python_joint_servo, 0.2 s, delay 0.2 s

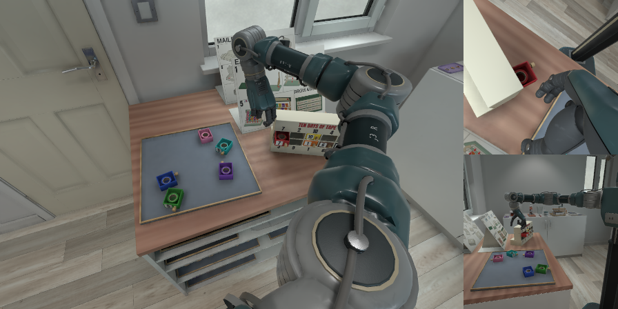R joints 86 83 -83 81 -92 112 28, 390 -569 1003, 24 -31 -92, -85 40 -35, 64, tips 15 7 124, 24 86 126, 6 86 125, -10 40 66, -22 39 60. Torso joints 700. Base. Head -50 48. Camera 103 -67 1420, 43 -51 -74, -77 -64 0
arm.servo_j([1.509, 1.455, -1.442, 1.421, -1.613, 1.959, 0.488])
arm.gripper.move(0.064)
arm.move_thumb(0.015, 0.007, 0.124)
arm.move_index(0.024, 0.086, 0.126)
arm.move_middle(0.006, 0.086, 0.125)
arm.move_ring(-0.010, 0.040, 0.066)
arm.move_little(-0.022, 0.039, 0.060)
torso.move(0.700)
base.move(0.000, 0.000, 0.000)
head.move(-0.872, 0.833)

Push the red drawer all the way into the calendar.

arm.servo_j([1.479, 1.624, -1.431, 1.521, -1.515, 1.814, 0.689])
arm.gripper.move(0.063)
arm.move_little(-0.021, 0.039, 0.060)
